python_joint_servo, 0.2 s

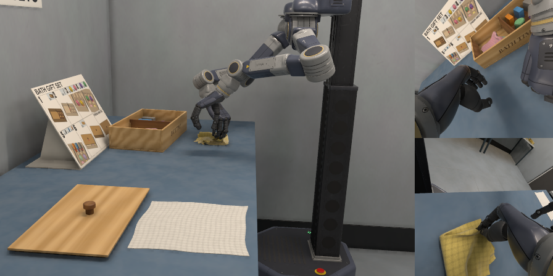R joints -22 49 -48 49 66 -83 -80, 368 163 38, 3 -10 -100, -69 72 -9, 0, tips 11 44 123, 21 47 125, 5 56 126, -13 47 122, -28 49 109. L joints 91 70 -113 115 37 -49 43, 416 313 108, 0 0 -100, -100 -1 0, 35, tips 15 -22 125, 21 -72 125, 4 -72 125, -13 -73 122, -27 -75 109. Torso joints 636. Base. Camera 268 1873 475, 9 -96 -26, -100 -10 2
right.servo_j([-0.378, 0.862, -0.834, 0.847, 1.156, -1.455, -1.393])
right.gripper.move(0.000)
right.move_thumb(0.011, 0.044, 0.123)
right.move_index(0.021, 0.047, 0.125)
right.move_middle(0.005, 0.056, 0.126)
right.move_ring(-0.013, 0.047, 0.122)
right.move_little(-0.028, 0.049, 0.109)
left.servo_j([1.587, 1.227, -1.976, 2.014, 0.643, -0.856, 0.757])
left.gripper.move(0.035)
left.move_thumb(0.015, -0.022, 0.125)
left.move_index(0.021, -0.072, 0.125)
left.move_middle(0.004, -0.072, 0.125)
left.move_ring(-0.013, -0.073, 0.122)
left.move_little(-0.027, -0.075, 0.109)
torso.move(0.636)
base.move(0.000, 0.000, 0.000)

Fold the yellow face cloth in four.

right.servo_j([-0.405, 0.870, -0.844, 0.829, 1.169, -1.481, -1.457])
right.move_thumb(0.020, 0.076, 0.106)
right.move_index(0.019, 0.028, 0.115)
right.move_middle(0.005, 0.043, 0.120)
left.move_thumb(0.015, -0.021, 0.125)
